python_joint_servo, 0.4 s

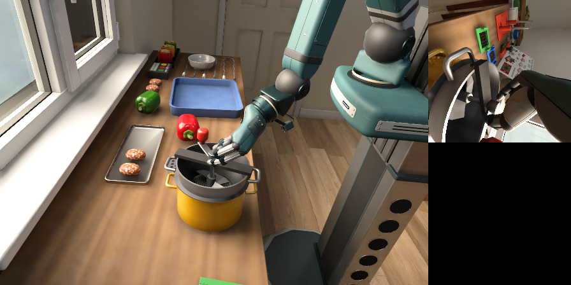R joints -35 32 137 -45 -63, 478 259 178, 72 -16 -67, 17 98 -4, 23, tips 15 20 124, 16 73 125, 7 43 74. Torso joints 767. Base. Camera 472 816 583, 1 -83 -56, -100 -7 7
arm.servo_j([-0.602, 0.564, 2.394, -0.787, -1.104])
arm.gripper.move(0.023)
arm.move_thumb(0.015, 0.020, 0.124)
arm.move_index(0.016, 0.073, 0.125)
arm.move_middle(0.007, 0.043, 0.074)
torso.move(0.767)
base.move(0.000, 0.000, 0.000)

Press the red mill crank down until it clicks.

arm.servo_j([-0.639, 0.415, 2.442, -0.685, -1.106])
arm.gripper.move(0.041)
arm.move_thumb(0.015, 0.004, 0.124)
arm.move_index(0.016, 0.090, 0.125)
arm.move_middle(0.007, 0.044, 0.074)
